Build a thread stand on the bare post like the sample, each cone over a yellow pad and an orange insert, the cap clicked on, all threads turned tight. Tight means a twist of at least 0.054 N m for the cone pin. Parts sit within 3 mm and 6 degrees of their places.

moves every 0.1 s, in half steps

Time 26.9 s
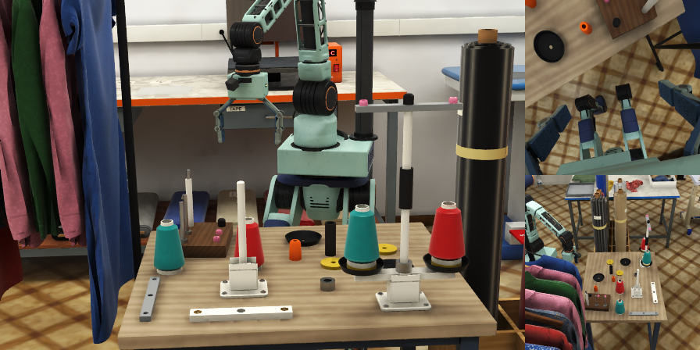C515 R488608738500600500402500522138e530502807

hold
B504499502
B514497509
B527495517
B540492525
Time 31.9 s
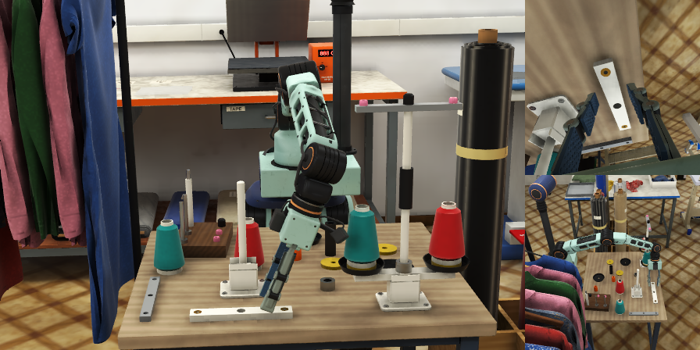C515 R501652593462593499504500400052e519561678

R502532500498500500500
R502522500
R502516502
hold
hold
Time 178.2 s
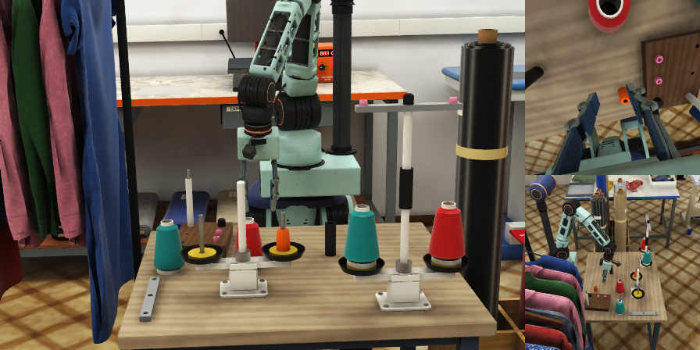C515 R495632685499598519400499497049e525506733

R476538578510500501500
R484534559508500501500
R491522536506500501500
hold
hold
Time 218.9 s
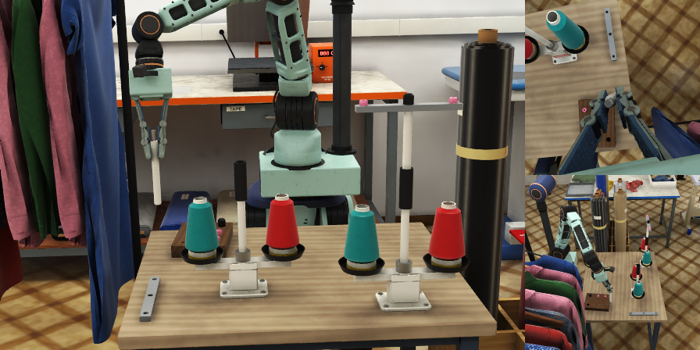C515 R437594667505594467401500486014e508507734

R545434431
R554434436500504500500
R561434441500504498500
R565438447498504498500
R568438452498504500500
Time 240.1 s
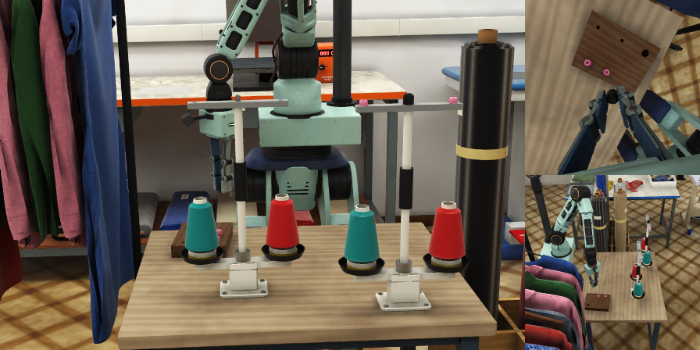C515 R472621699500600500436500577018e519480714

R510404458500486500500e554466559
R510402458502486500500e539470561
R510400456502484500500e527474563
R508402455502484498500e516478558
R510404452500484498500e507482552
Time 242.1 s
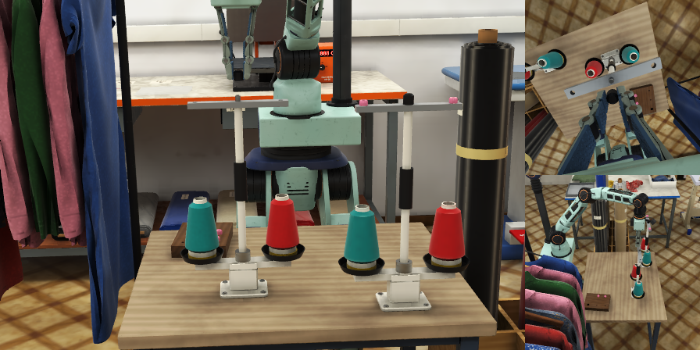C515 R488546626500600501400500501018e527487705

R509510462498486498500
R502506486
hold
hold
hold
hold
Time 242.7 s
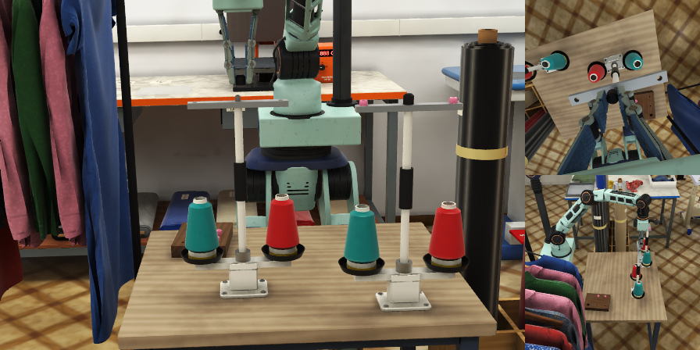C515 R489547623500600500400500497018e526490702

R495508505
R491518507
R493522507
R496522503500500502500
R498520500
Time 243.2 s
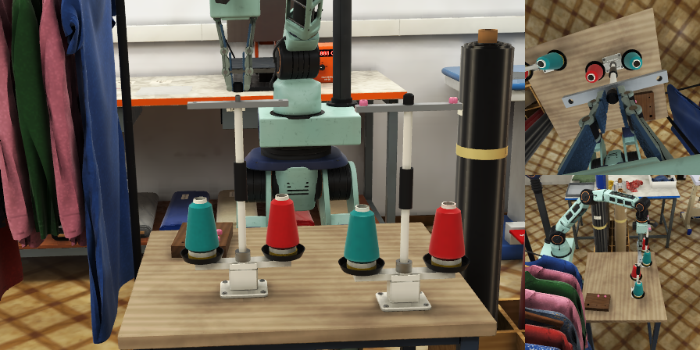C515 R487551624500600500400500497018e526490702

R500518500
R500516500
R500514500
hold
hold
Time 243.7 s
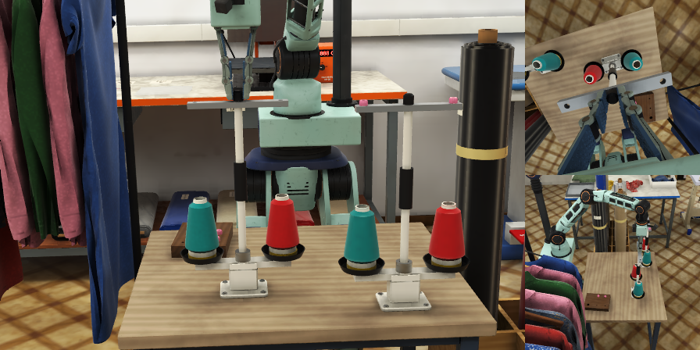C515 R487555624499600500400499497018e527490702

hold
R500502500500500500515
hold
hold
hold
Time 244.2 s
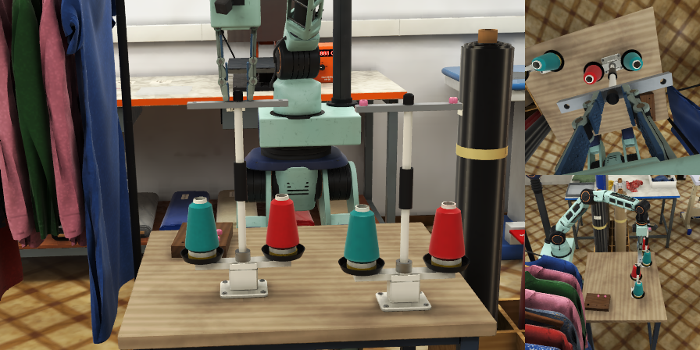C515 R487556624499600500400499497034e527490702

hold
hold
R500490500
R500474500498500500500
R498472502498500500466e500498502
R498486502e502502498
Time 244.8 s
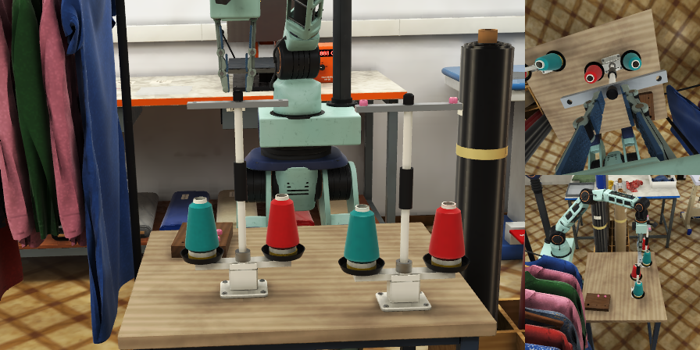C515 R487551625499600499400499497027e527489703

Re502502498
hold
hold
hold
R500502500
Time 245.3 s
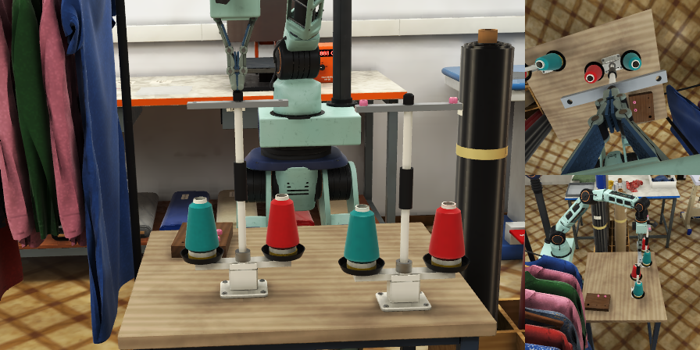C515 R487551624499600500400499497000e527489703

R500508500
R500508500
R502506500
hold
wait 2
R500520500
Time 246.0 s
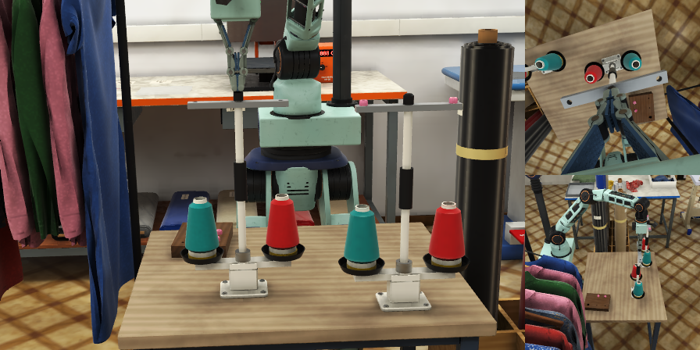C515 R487552624499600499400499497000e527489703

R500532500
R500546498
R499556496
R502556498
R501554496506500497500
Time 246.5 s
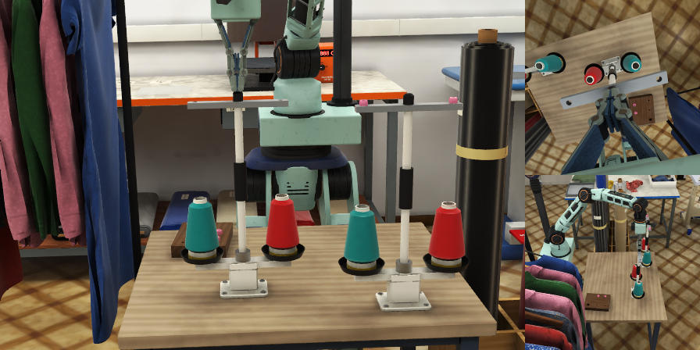C515 R487552625499600497400499496000e528488704

R501544496
R501530496
R502518498
R500506498
R500504498
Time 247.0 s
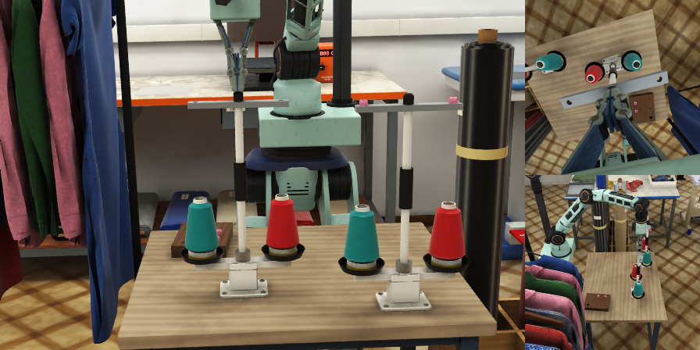C515 R487552624500600499400500496000e527489703

hold
hold
hold
R500492500
R499482506
R488476534
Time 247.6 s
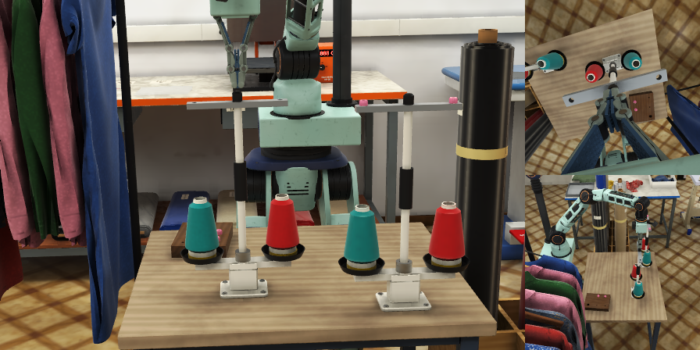C515 R487550625500600500400500496000e526489703

R480486559
R480524563e516466546
R483566555
R486588546
R486592546502500502538
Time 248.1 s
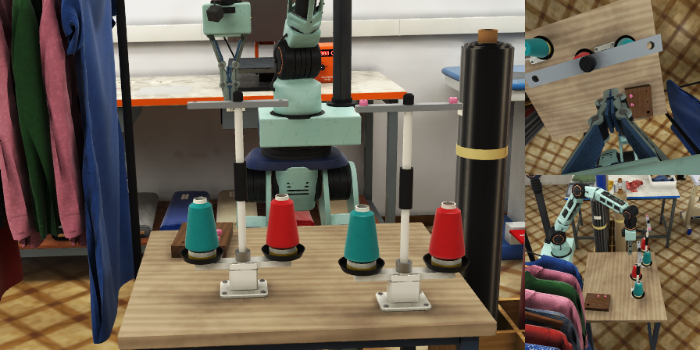C515 R482562641500600499400500497000e529481714

R486592544
R488592544
R486592546e504500499
R486590546
R486588544
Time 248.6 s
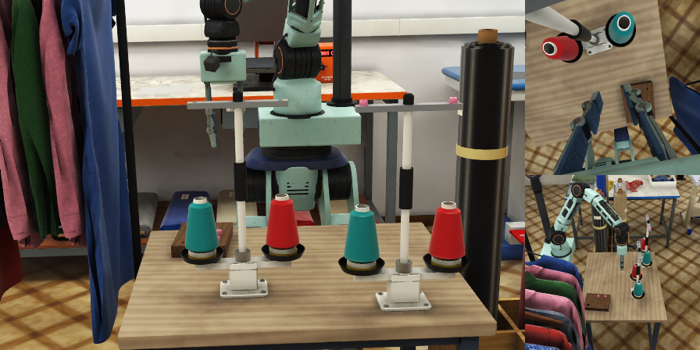C515 R478588653500600500400500496038e530480715

R486588546
R486590546
R486590546
R484590547e486518472
R484588549e482522468
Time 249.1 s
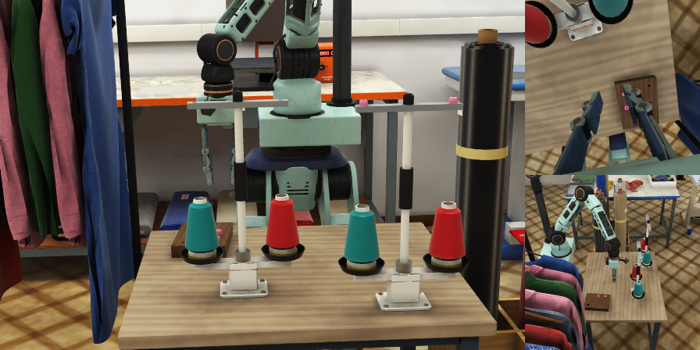C515 R474612666500600500400500496038e526484710

R486588546
R486588544
R484590547
R486586546
R487572540
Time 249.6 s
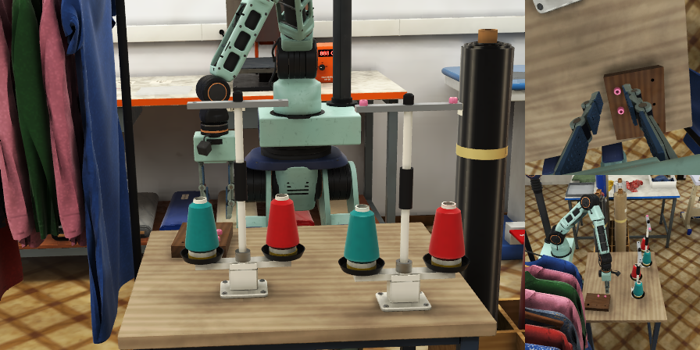C515 R470636679500600501400500496038e515491701

R490554530
R496528515
hold
hold
hold
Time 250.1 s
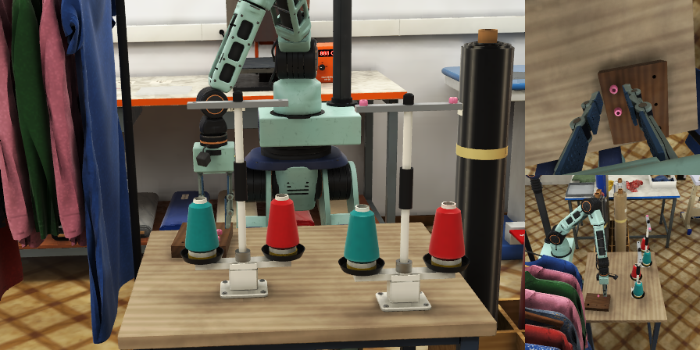C515 R469641682499600500400499496038e509494699

R498516500
R496530503
R498534502e486522484
R498526500
R502520500
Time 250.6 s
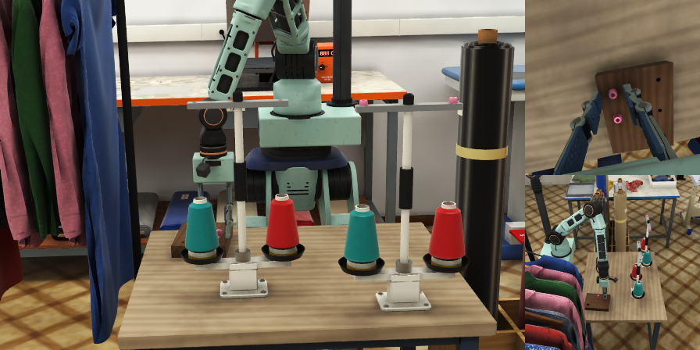C515 R469648682500600501400500496038e505498695

R500514500
hold
hold
hold
R500500500500500500471
hold
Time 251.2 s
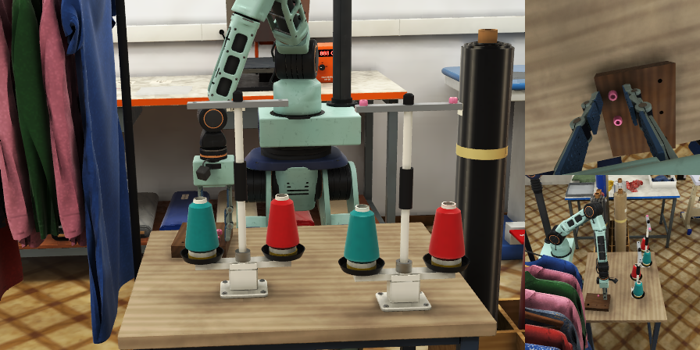C515 R469649682500600500400500496038e504499695

hold
hold
hold
hold
R500490500
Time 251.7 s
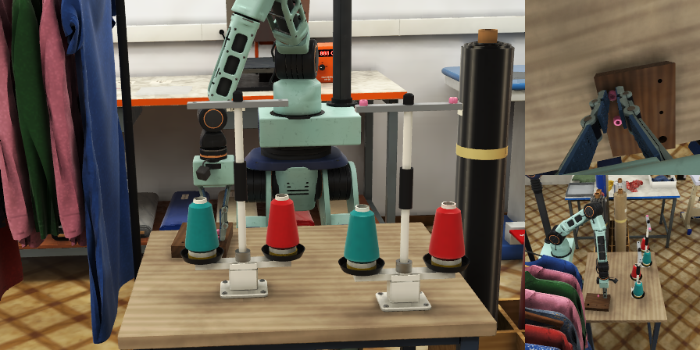C515 R469649682499600500400500496014e504499695

R500472500
R505452495
R510434485
R517420474
R520410469
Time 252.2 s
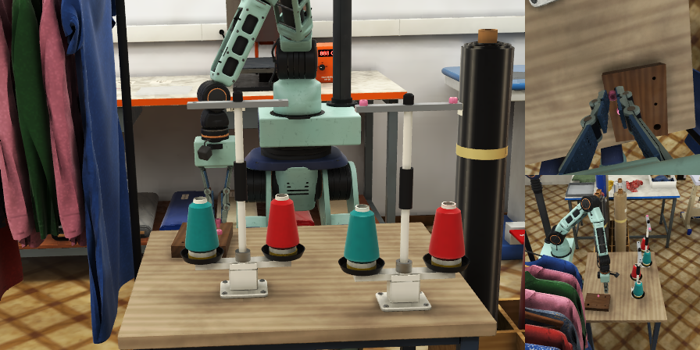C515 R471635679499600500400499497014e514491701

R522404467e564462540
R522404467e556464543
R522404467e545466546
R520404467e534470546
R519402465
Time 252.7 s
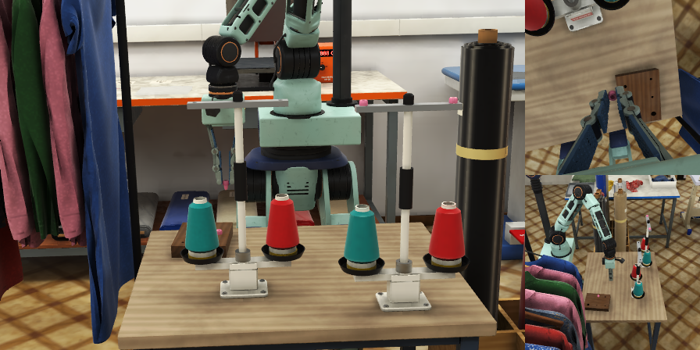C515 R477609670499600500400499497014e528481714

R521402465
R522402467
R520404467
R519402465
R521402465e509492521
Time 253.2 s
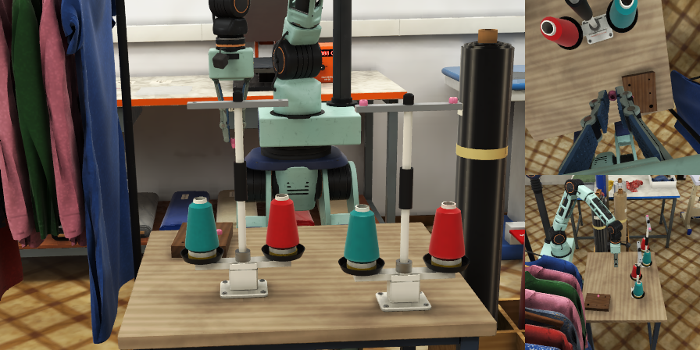C515 R482582661499600500400499497014e530475725

R523402461
R527404458
R528410454
R529414450
R536422441
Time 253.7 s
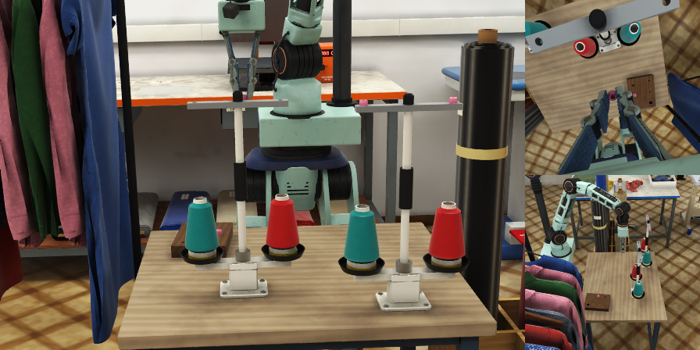C515 R490557649499600500400499497014e532475726

R543434430
R548456421500500500500
R553478414e517546429
R551496418
R543508432
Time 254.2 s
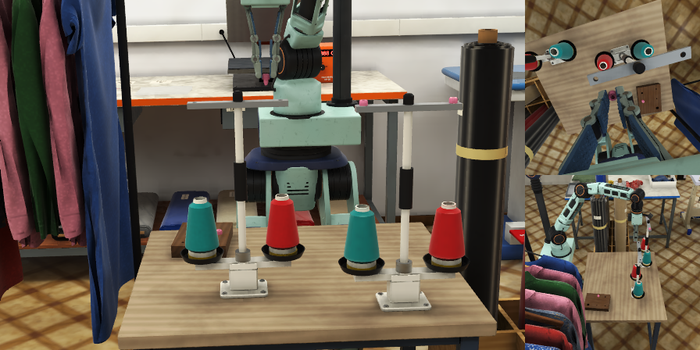C515 R502546629499600501400499497014e536485710

R528510456
R511506480
hold
hold
hold
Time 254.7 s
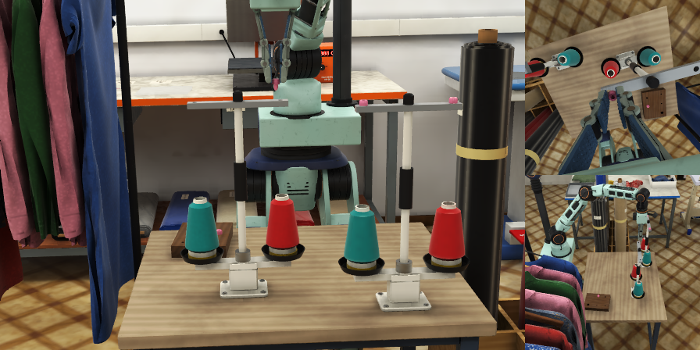C515 R506547624499600500400499497014e536488706

R507510505
R514518510
R511522509
R505522503
R502520500
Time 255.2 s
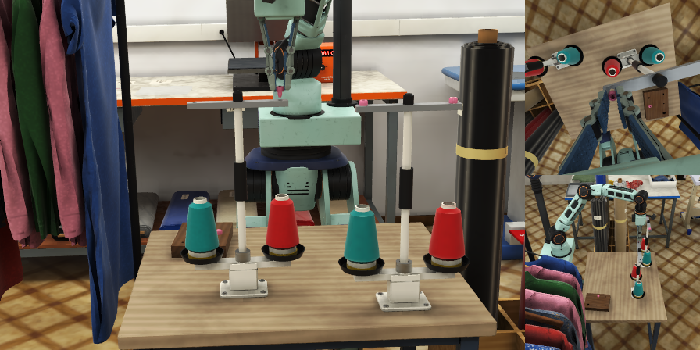C515 R508552625499600500400499497014e538487708

R500516500
R500516500
R500514500
R500510500
hold
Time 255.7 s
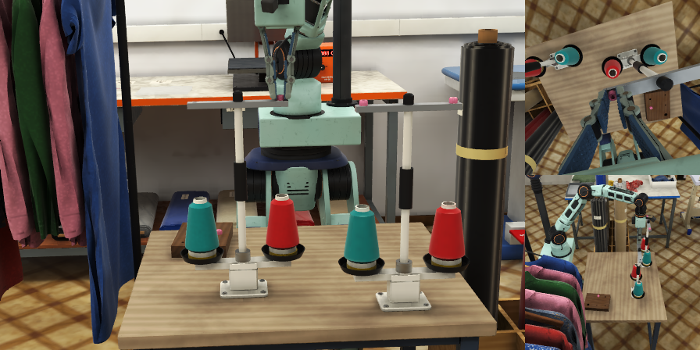C515 R508556625499600500400499497014e538487708

hold
hold
R500498500498500498515
hold
R500500500500500500500
hold
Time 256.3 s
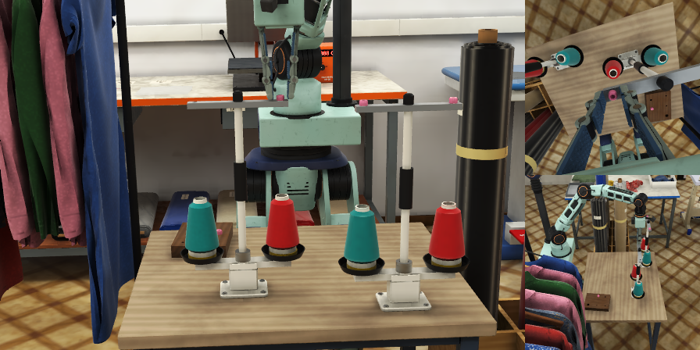C515 R508556625500600499400500497030e538487708

hold
hold
R500490500
R500476500
R490470517
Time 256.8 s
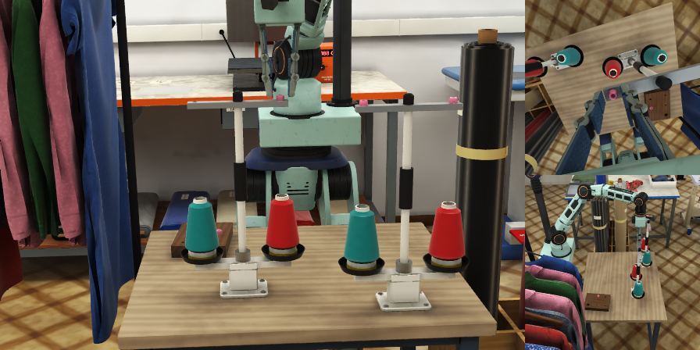C515 R508553625500600499400500497029e538487708

R472478548
R461506570e497462555
R460544574e499466555
R465572567500500500508e498474543
R468582561
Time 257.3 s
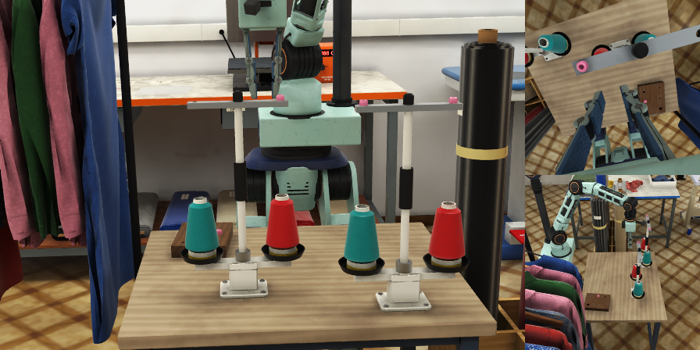C515 R499560641500600499400500497032e536478721

R468586559
R467586555
R469586555
R469588557
R469588557
